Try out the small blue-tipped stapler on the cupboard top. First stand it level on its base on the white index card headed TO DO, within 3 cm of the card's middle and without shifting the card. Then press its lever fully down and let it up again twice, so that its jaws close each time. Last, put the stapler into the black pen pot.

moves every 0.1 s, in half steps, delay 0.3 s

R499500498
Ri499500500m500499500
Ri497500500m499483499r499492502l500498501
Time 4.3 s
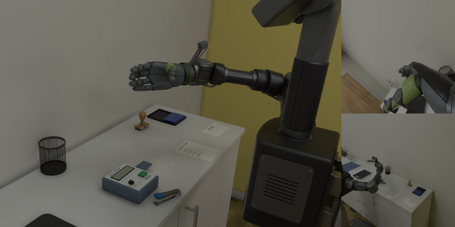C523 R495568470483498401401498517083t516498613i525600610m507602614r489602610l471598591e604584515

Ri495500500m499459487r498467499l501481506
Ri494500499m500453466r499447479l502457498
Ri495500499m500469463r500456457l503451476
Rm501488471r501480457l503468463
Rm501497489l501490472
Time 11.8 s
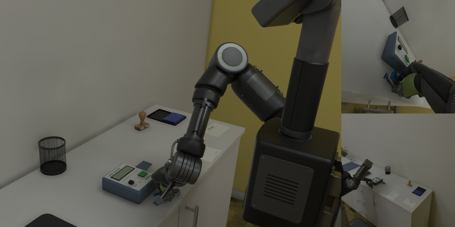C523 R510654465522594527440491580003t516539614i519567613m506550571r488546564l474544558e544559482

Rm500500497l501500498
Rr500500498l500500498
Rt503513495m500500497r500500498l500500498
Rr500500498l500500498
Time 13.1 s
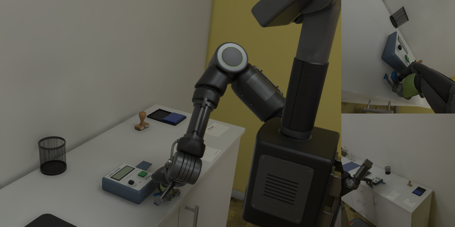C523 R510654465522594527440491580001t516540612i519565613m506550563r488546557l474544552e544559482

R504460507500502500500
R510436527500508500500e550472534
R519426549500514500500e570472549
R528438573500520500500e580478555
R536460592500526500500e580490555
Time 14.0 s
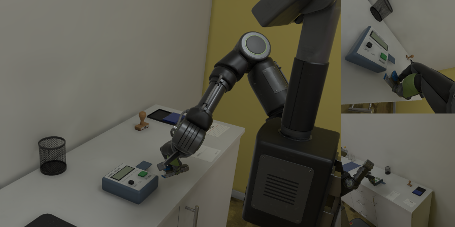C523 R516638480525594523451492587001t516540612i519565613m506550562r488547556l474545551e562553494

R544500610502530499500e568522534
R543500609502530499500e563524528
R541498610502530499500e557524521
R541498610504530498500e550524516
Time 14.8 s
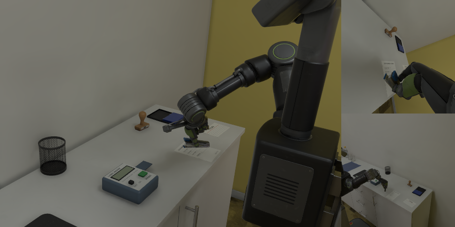C523 R532638521533594510488493599001t516540612i519565613m506550562r488547556l474545551e590561508

R543496613504532498500e502516508
R543496613504530498500e494516510
R541496614504530500500e485516510
R543498613504530500500e473518513
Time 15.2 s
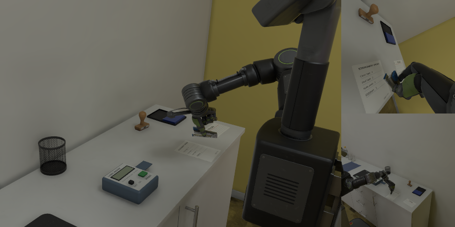C523 R540638543534594503510493599001t516540612i519565613m506550562r488547556l474545551e596565510

R541500610504530498500e462524514
R540504608504528498500
R536522601503526501500
R533536591504524500500
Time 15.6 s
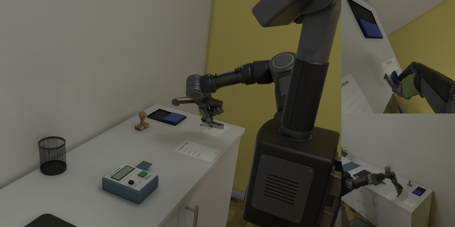C523 R550638569534594495533493594001t516540612i519565613m506550562r488547556l474545551e593569513

R524536569504518500500
R512526543504510500500
R505512522503504501500
R503506510
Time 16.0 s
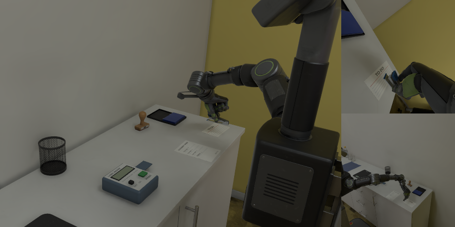C523 R559643589533594488551493586001t516540612i519565613m506550562r488547556l474545551e581577516

R500500504
R500498500502500499500
hold
hold
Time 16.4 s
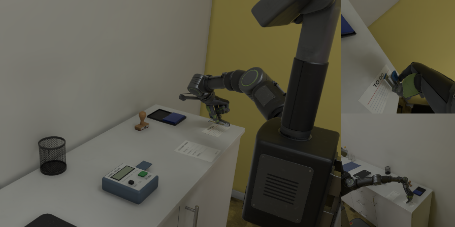C523 R561647596533594487556492583001t516540612i519565613m506550562r488547556l474545551e575583516

Rt504513495r500501499l500501500
hold
R501496497
hold
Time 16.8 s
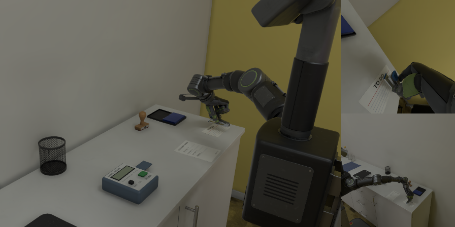C523 R561647596533594487556492583001t516540612i519565613m506550562r488547556l474545551e575583516

hold
hold
R498508496
R496518497
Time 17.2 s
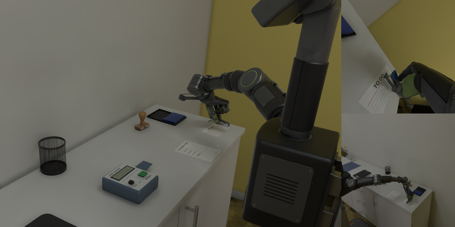C523 R561647596533594487556492583001t517540613i519565613m506550562r488548555l474546551e575583516

R495524498
R495526498
R496518497
R498510496
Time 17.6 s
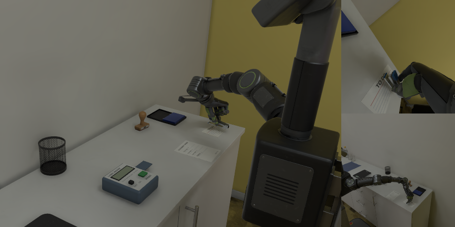C523 R560650596533594487556492583001t517540613i519565613m506550562r488548555l474546551e574584516

hold
hold
hold
Rt501506498i501494499
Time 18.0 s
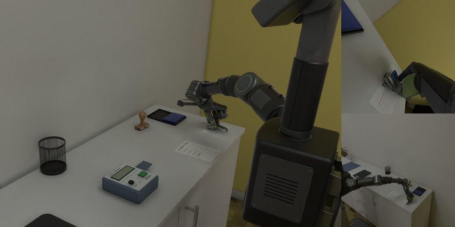C523 R559653596533594487555492583001t517540613i519565613m506550562r488548555l474546551e572587516

Rt500499500i500499500
Ri500501500
Rt500499500i500501500
Rt501499499i500502500
Rt500499499i499504500
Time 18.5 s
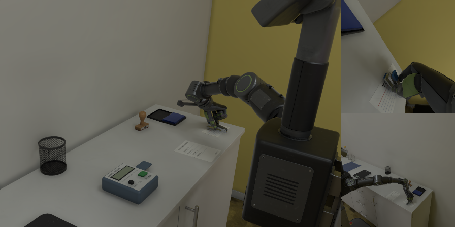C523 R559654596533594487556492583003t517539613i519566613m506550562r488548555l474546551e572587516

Rt500499499i499505500
Rt500499500i499506500
Ri499505500
Ri500503500
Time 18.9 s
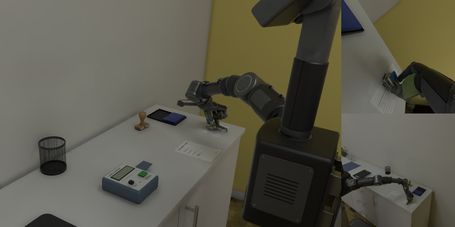C523 R559653596533594487556492583005t517536613i519565613m506550562r488548555l474546551e572587516

Ri500501500
Rt500501500i500501500
hold
hold
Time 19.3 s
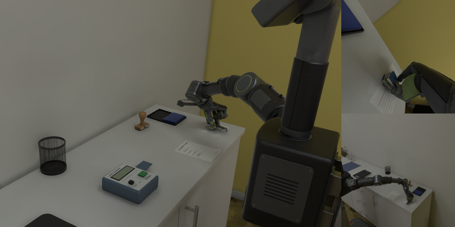C523 R559653596533594487556492583008t517534613i519567613m506550562r488548555l474546551e572587516

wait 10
Rt501501499
hold
hold
Rt500501500
Ri500503500
Ri500504500
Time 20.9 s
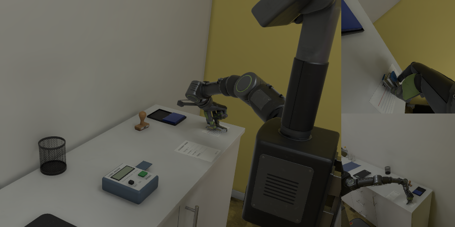C523 R559653596533594487556492583006t517535612i519565613m506550562r488548555l474546551e572587516

hold
Rt500501500i499505500
Ri499505500
Ri499504500
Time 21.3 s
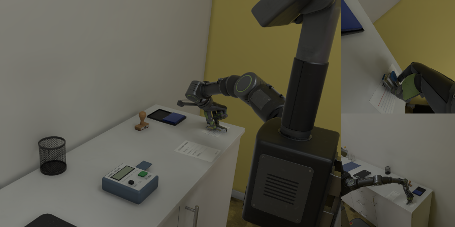C523 R559653596533594487556492583006t518535612i519565613m506550562r488548555l474546551e572587516

Ri500502500
Rt499500500
Ri500502500
hold
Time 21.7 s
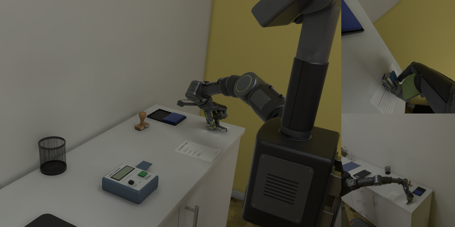C523 R559653596533594487556492583006t518535613i519566613m506550562r488548555l474546551e572587516

hold
Ri499504500
hold
Ri499505500
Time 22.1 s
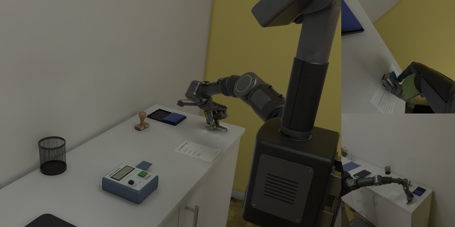C523 R559653596533594487556492583006t517535613i519565613m506550562r488548555l474546551e572587516

Rt501500500
Ri500503500
Ri500502500
hold
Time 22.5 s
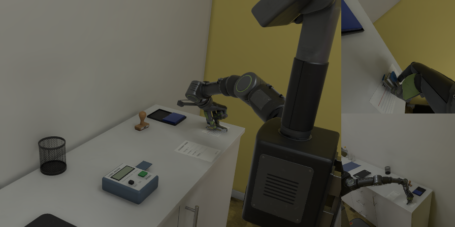C523 R559653596533594487556492583006t517535613i519565613m506550562r488548555l474546551e572587516

hold
Rt500501500i500503500
Ri500504500
Rt499501500
R501494497i499505500
R501486497i499505500
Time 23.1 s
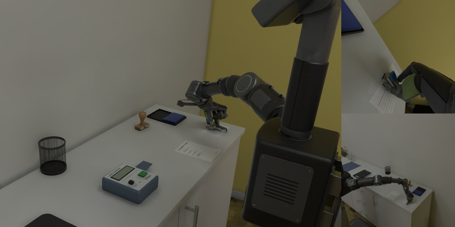C523 R559653596533594487556492583007t518535613i519565613m506550562r488548555l474546551e572587516

R501476497503500501500t500501499i500503500
R499468498506500503500i500502500
R496470500512500509500
R491480500518500517500t500496500m500500503r500499502l500499502e540476503
R491490500525500521500t500495501i499505501m500500505r500498503l500498503
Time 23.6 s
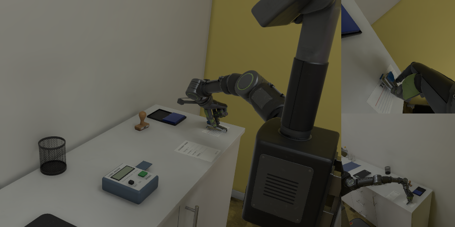C523 R559651596532594489556491583006t517535613i519565613m506550562r488548555l474546551e573585516

R488494499528500521500m500500505r500499506l500499505
R488496499528500521500t499497501m500500505l500500503
R487498500528500523500i499502500m500500504l500500502
R488498502528500523500m500500503r500500503l500500503
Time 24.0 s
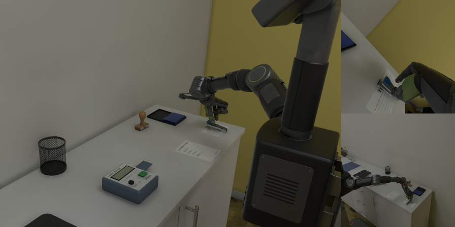C523 R557647597521598502557486581010t517532613i519567613m506550565r488547558l474544553e580580516

R487498500528500523500i500501500
R488498499524500519500m500500501
R493498499517500514500
R497498499508500507500e514506501
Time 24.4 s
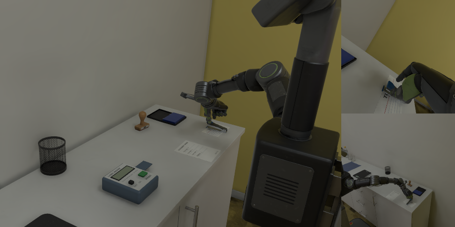C523 R554647598505597522560479578013t516530613i518570613m506550570r488546563l474544557e588577516

R497498499505500504500
hold
hold
hold
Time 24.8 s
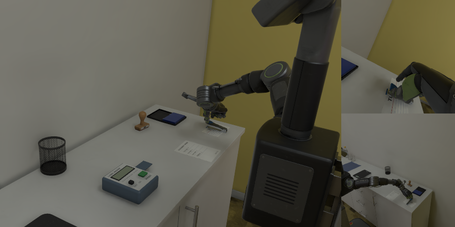C523 R552647599497595532561477575014t516530613i518570613m506550571r488546564l474544558e591577516

Rt504502500i500504500m500500501
Rt525512497i500518499m499500512r500499505l500499501
Rt541527486i503543489m498525536r499506525l499500511
Rt540541472i507551479m498567534r496539541l493519531
Rt519548463i508539479m499583509r494581521l486554527
Rt496541467i507521483m500562488r495574501l483565506
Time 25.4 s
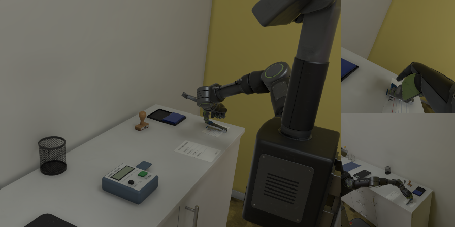C523 R552647599496595532562477575014t519531614i518573613m506550572r488546564l474544558e592577516

Rt490524481l489549488
Rt495507494i501501498m501507494r500513491l497521487
Rt497495505i496485512m500485509r500496503l500504496
Rt493484511i493458522m500446513r502464514l502484510
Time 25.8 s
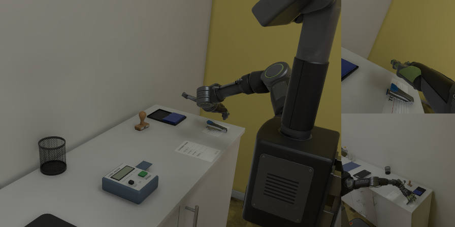C523 R552647599496595532562477575030t566577582i525626594m504621606r483602606l464577593e592577516

Rt484474511i494436516m501422487r504430498l508454511
Rt474467504i498447506m502436467r505431468l514438487
Rt473469497i500468499m503469466r505458461l512453469
Rt482479497i500488498l509480470
